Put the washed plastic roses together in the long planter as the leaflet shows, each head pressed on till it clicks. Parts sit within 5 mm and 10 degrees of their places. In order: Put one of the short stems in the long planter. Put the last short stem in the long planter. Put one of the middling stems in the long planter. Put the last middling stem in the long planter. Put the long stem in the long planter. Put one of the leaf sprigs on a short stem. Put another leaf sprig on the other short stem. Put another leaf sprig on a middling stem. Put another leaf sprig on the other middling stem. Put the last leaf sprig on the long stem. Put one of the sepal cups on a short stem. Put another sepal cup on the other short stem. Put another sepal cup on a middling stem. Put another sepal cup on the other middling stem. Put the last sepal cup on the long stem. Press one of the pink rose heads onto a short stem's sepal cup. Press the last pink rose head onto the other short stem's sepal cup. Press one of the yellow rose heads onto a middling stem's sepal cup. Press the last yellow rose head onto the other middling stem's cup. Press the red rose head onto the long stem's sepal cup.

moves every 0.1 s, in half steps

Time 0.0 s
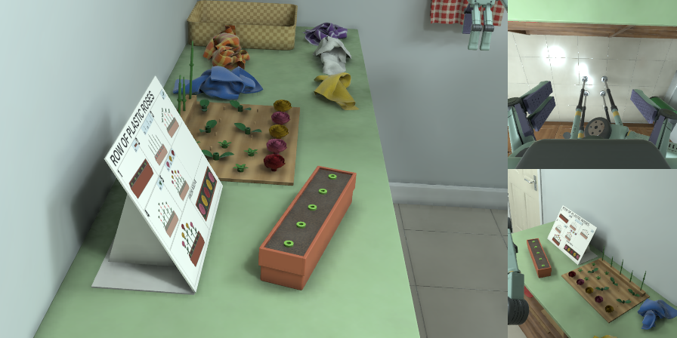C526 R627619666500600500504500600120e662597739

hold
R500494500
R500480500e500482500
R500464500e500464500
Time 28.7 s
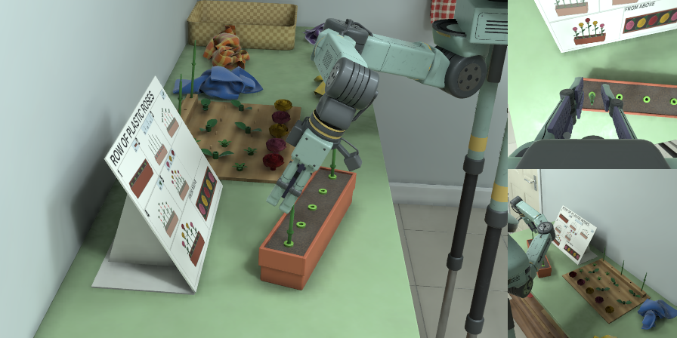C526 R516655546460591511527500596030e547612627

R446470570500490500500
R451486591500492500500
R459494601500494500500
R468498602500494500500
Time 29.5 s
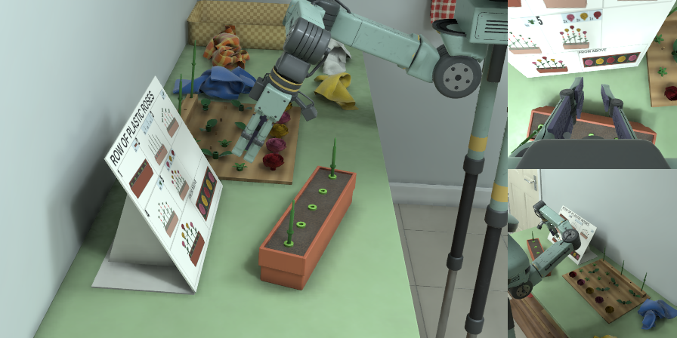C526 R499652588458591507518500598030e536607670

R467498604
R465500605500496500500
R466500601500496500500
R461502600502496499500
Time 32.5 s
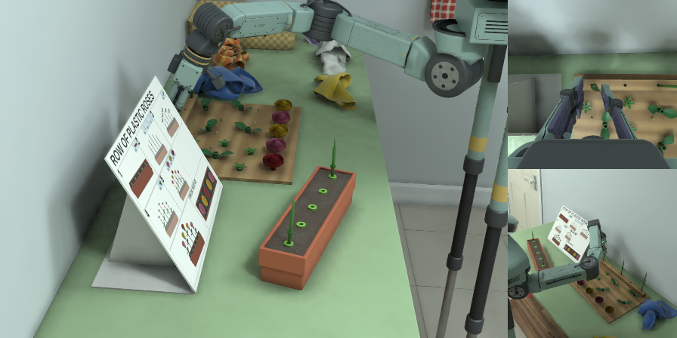C526 R453666659458591504510500600030e545622717

R483514501
R489510500
hold
hold
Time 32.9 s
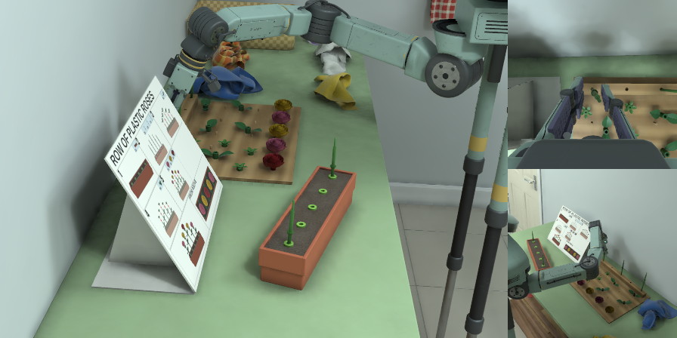C526 R451667659458591504510500600030e544623716

R500500500500500500470
hold
hold
hold
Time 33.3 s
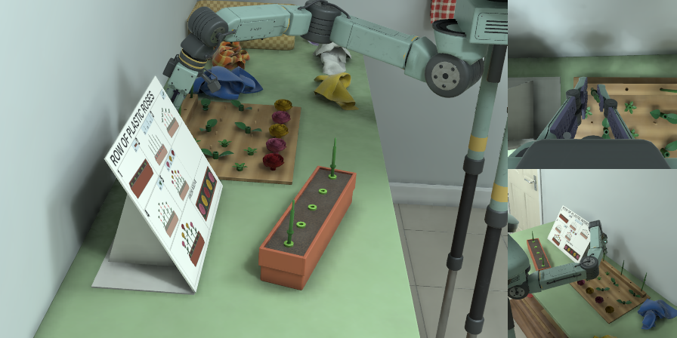C526 R451667659458591504510500600012e544623716

hold
hold
hold
hold
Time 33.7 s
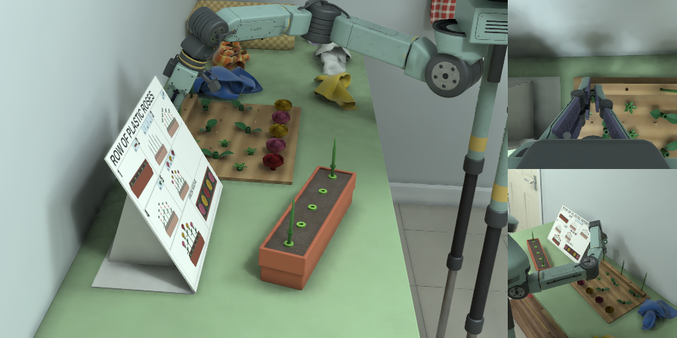C526 R451667659458591504510500600005e544623716

hold
hold
R500476500
R500454500
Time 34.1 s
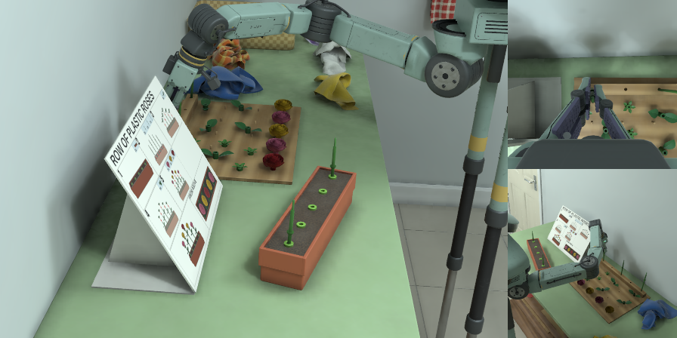C526 R451664659458591504510500600005e544622715

R502442499
R505438496e501476491
R520434485500498500500e504474494
R540432471500494500500
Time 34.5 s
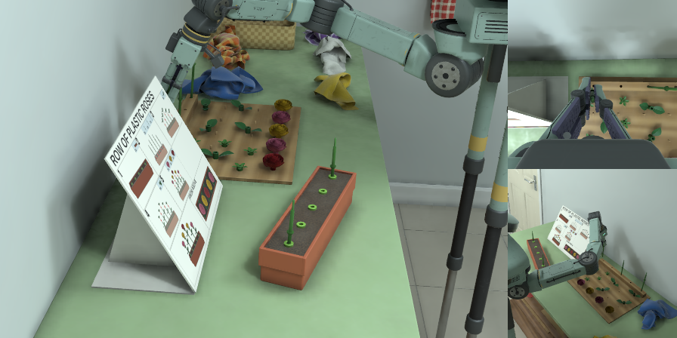C526 R454650657458591503508500600005e544616714

R562450455500492500500
R576474443499490498500
R585490437501488497500
R585496439500488496500
